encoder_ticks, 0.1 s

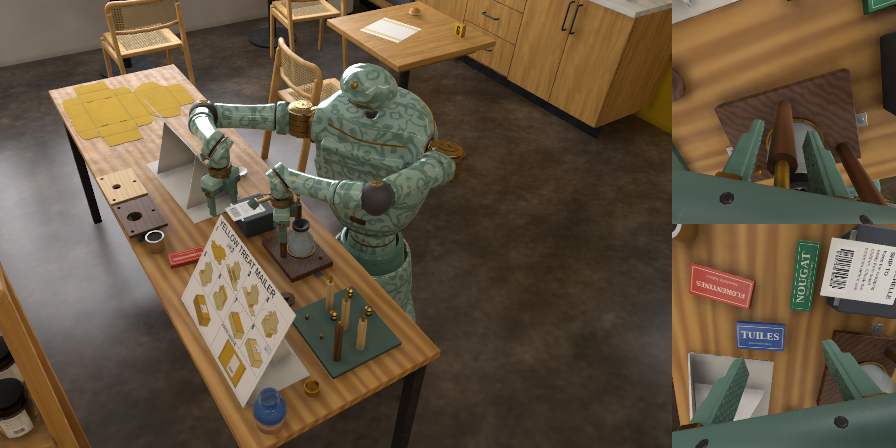R joints 108 64 -80 114 -128 127 107, 470 -310 197, 0 0 -100, -98 19 0, 74. L joints 110 -12 -97 82 128 -100 64, 415 -140 115, 0 1 -100, -87 -50 0, 40. Torso joints 211. Base. Camera 1548 557 1292, -69 -32 -65, -45 89 4
3280,2776,1134,3345,593,3492,3263,74,3305,1907,943,2985,3503,914,2781,40,211,0,0,2048

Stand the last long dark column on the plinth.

3280,2776,1134,3345,593,3492,3263,74,3344,1908,965,2981,3551,888,2785,40,211,0,0,2048
